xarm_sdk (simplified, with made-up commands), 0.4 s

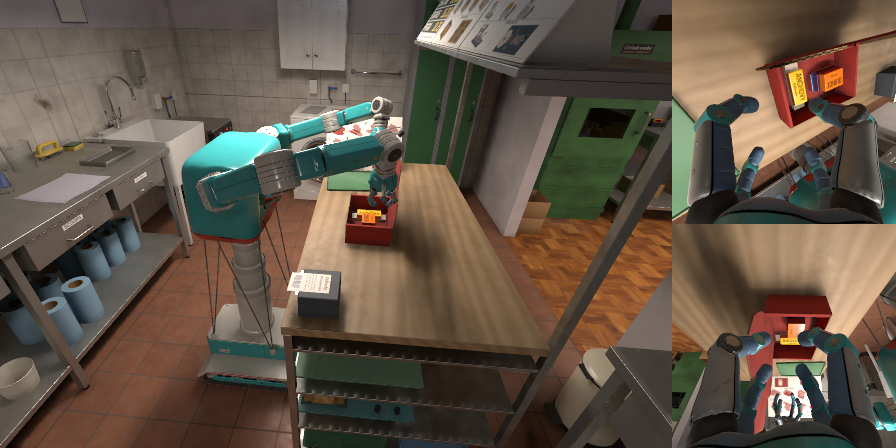R 545 -198 236, 3 43 -90, -71 65 29, 43, tips 0 -28 124, 29 0 123, 0 29 124, -29 0 123. L 541 196 219, 0 -44 -90, 52 -77 38, 74, tips 0 43 123, 44 0 123, 0 -44 123, -44 0 123. Base. Camera 479 -1111 688, -7 85 -52, 100 10 3
right.set_servo_cartesian([545.1, -197.6, 235.6, 162.3, 19.0, -138.5])
right.set_gripper_position(293)
right.move_thumb(0.0, -28.3, 123.6)
right.move_index(28.8, 0.0, 123.3)
right.move_middle(0.0, 28.6, 123.5)
right.move_ring(-28.6, 0.0, 123.3)
left.set_servo_cartesian([540.7, 196.1, 219.0, 157.1, 13.2, 28.5])
left.set_gripper_position(496)
left.move_thumb(0.0, 43.5, 123.0)
left.move_index(43.8, 0.0, 123.2)
left.move_middle(0.0, -43.5, 123.2)
left.move_ring(-44.3, 0.0, 123.2)
base.move(0.0, 0.0, 0.0)

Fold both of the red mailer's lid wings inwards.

right.set_servo_cartesian([595.1, -179.7, 236.8, 156.0, 22.7, -140.3])
right.set_gripper_position(292)
right.move_thumb(0.0, -28.0, 123.5)
right.move_index(28.6, 0.0, 123.4)
right.move_middle(0.0, 28.7, 123.5)
right.move_ring(-28.7, 0.0, 123.2)
left.set_servo_cartesian([598.9, 187.4, 232.7, 156.6, 21.6, 41.0])
left.move_thumb(0.0, 42.6, 122.9)
left.move_index(43.5, 0.0, 123.2)
left.move_middle(0.0, -42.9, 122.9)
left.move_ring(-43.9, 0.0, 123.1)
base.move(0.0, 0.1, 0.0)
